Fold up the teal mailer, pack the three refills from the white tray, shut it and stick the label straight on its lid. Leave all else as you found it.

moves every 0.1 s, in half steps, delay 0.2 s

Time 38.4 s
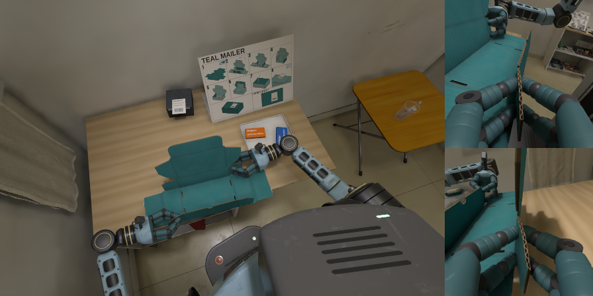C564 R509701324409521465465506594000t519494629i519507630m481505630r481493630e607683283 L458701277591528532539471413000t518506630i519494630m481493630r481505630e444679193

R510504478577480521500 L492506510450494487500
R512506479578480519500 L492508510450494487500
R511508481579482517500 L492508510450494487500
R513510481579482515500t500525483i500459463 L492510510450494487500
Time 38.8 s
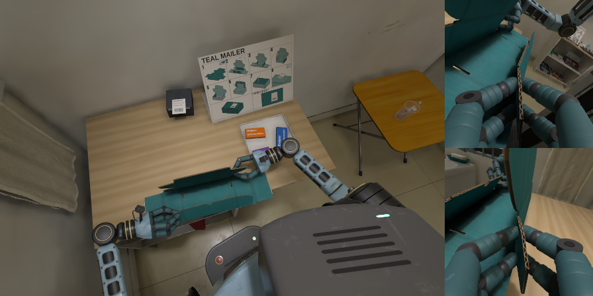C564 R510702320410526465458464583000t519494629i519507630m481505630r481493630e609683280 L458702279592529526539446425000t518506631i519494630m481493630r481505630e440679197

R512510485564486512500 L494508506461494491500
R510508491535492508500 L494508498484496497500
R506508500497498501500 L495504490516498503500
R504506508461506497500 L498504480545502510500
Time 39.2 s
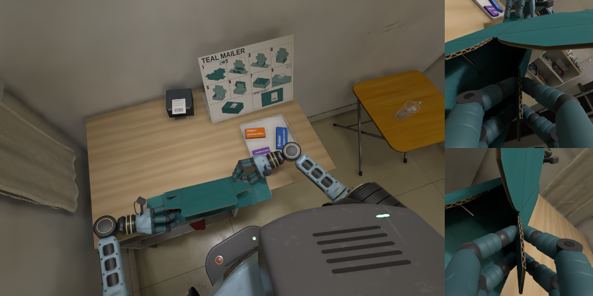C564 R511704317411533469455433560000t519494629i519506630m481505630r481493630e611682277 L458704281593530521536428441000t518506631i519494630m481493630r481505630e438678201

R502508513435510492500 L501506473566504517500
R504512514422514487500 L505512468577506521500
R503520516419518484500 L506520464583506523500
R501528515419518482500 L507528462583508523500
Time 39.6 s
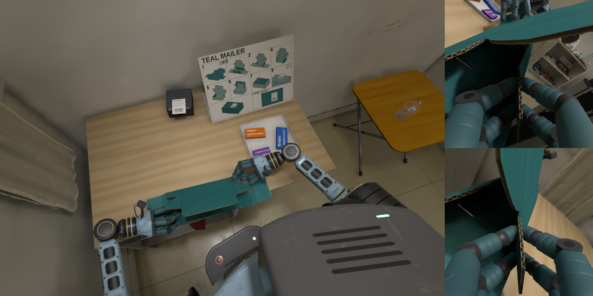C564 R510705318410528466456448573000t519494629i519506630m481505630r481493630e609683279 L458705279592530526539446425000t518506631i519494630m481493630r481505630e442679195

R499536515424520482500 L507536462579508523500
R500542513426520481500 L509542463572508523500
R500544513435518481500 L508546465567508521500
R500544511443516480500 L509544469557506520500
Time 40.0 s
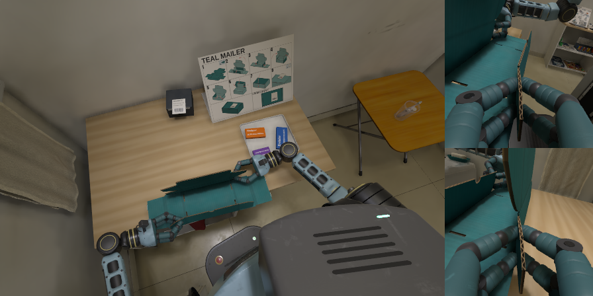C564 R510709320409522464461488591000t519494629i519506630m481505630r481493630e606684280 L459709274590527535539489409000t518506631i519494630m481493630r481505630e449680189

R501538509457512485500 L505540474545506516500
R502532507469510487500 L503532480531504513500
R502522505480506491500 L501524485520502509500
Rt500525484m500461465r500542462 L499514491511502506500
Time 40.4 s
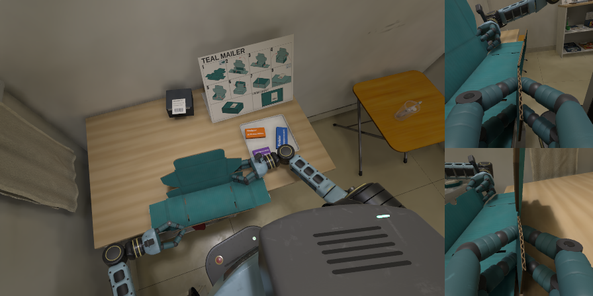C564 R509716322408520465469520593000t519494629i519506630m481505630r481493630e603685281 L461716270588524540536521409000t518506631i519494630m481493630r481505630e453681187

hold
hold
hold
hold
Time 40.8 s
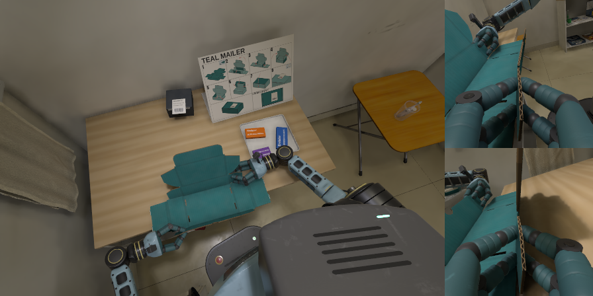C564 R509718322408520465471528592000t519494629i519506630m481505630r481493630e603685282 L461718269588523541534528410000t518506630i519494630m481493630r481505630e454681187

Rt500514493i500476485m500477486r500525484 L499500496t500484492i500524486m500525484r500476485
Rt500501500i500501500m500501500r500501500 Lt500499500i500499500m500501500r500501500
Rt500498500i500502500m500502500r500498500 Lt500502500i500498500m500498500r500502500
Rt500496500i500504500m500504500r500496500 Lt500504500i500496500m500496500r500504500
Rt500491500i500508500m500510500r500492499 Lt500511499i500491499m500491499r500510499
Rt500491501i500509500m500510500r500491499 Lt500512499i500490499m500490499r500510500
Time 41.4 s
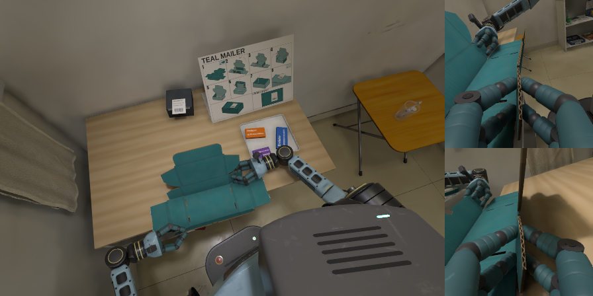C564 R510718322408520466472527592001t519492630i519509631m481507630r481490631e603685282 L461718269588524541534528410001t518508631i519491631m481490631r481507631e454681187

R503500499m500508501r500493500 Lt500508500i500493500m500493500
Rr500497501 Lt500502501m500497501r500504501
Ri500501501
Rm500501500 Lt500499500m500501500
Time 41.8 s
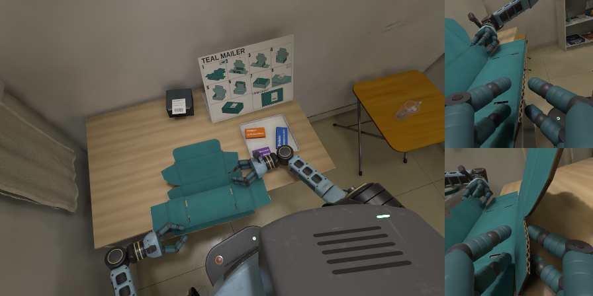C564 R510718322408521466472527592019t519483631i519518631m481516631r481482631e603685282 L461718268588524541534528410020t518519631i519482630m481481631r481517631e454681186

hold
hold
R542478515 L459484479
R578460532500502500500 L421472466497500501500
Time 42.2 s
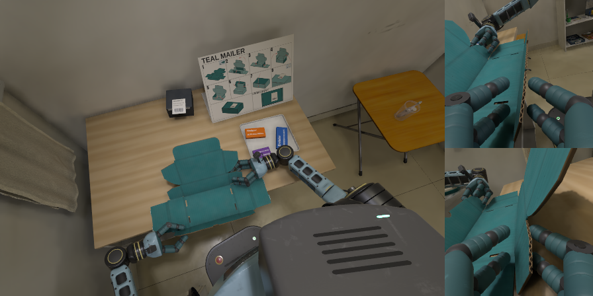C564 R510718323408521466472527592020t519483631i519518632m481518631r481482631e603685282 L461718268588524541534528410020t518518631i519482631m481482631r481518631e454681186

R584460551503514492500 L402466485486500504500
R559474561504528482500 L412472520473500505500
R518498570508544471500 L440482568457500513500
R489512573510554465500 L474492599447500519500
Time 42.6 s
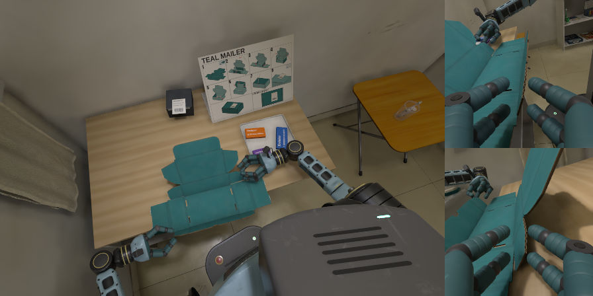C564 R521713329407524472478527594020t519483631i519518632m481518631r481482631e610682282 L448714266588527539533523409020t518518631i519482631m481482631r481518631e447679188

R483514555507544473500 L521498603449500531500
R489508532505528485500 L568502590458498542500
L608506572468498550500e508512524
L634506560477498553500
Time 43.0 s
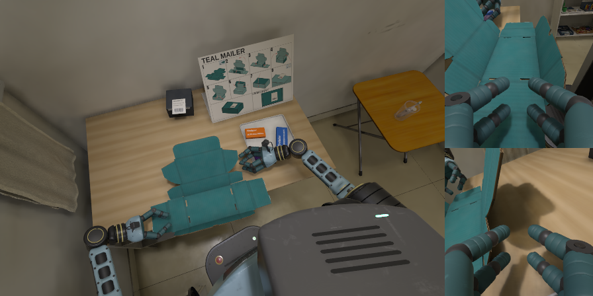C564 R519716339408540494505525597020t519483631i519518632m481518631r481482631e613680280 L448714281583549528531502405020t518518631i519482631m481482631r481518631e439678199

L642506554485498550500
L636508552489498543500
L613514542493498532500
L585518530495498521500
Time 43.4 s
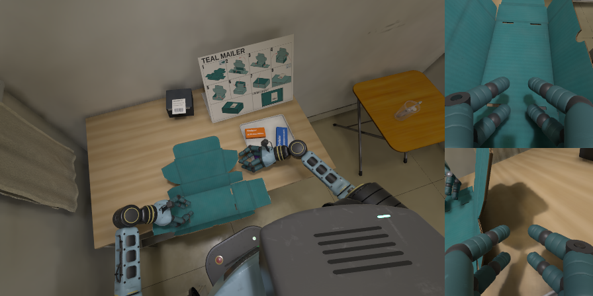C564 R519716340409540497507524597020t519483631i519518632m481518631r481482631e613680280 L468717290566572521531499405020t518518631i519482631m481482631r481518631e442681203

L554524517498498512500
L527528507500500506500
L511524500
hold
